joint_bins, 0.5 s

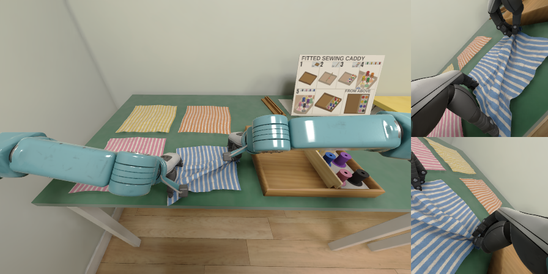R joints 111 38 -98 122 -128 76 -98, 539 -99 822, 0 0 -100, 99 15 0, 0, tips 15 44 122, 22 55 125, 4 53 123. L joints 105 38 -99 135 43 -86 95, 475 99 795, 1 -1 -100, -99 11 -1, 95, tips 15 7 124, 21 -101 126, 4 -103 126. Torso joints 141. Base. Head 0 42. Camera 230 0 1198, 74 0 -67, 0 -100 0

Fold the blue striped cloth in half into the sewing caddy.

128 128 128 128 128 128 128 0 128 128 128 128 128 128 128 128 128 134 127 136 127 141 125 124 184 128 116 128 128 138 128 128 139 128 128 128 128 128 128 128
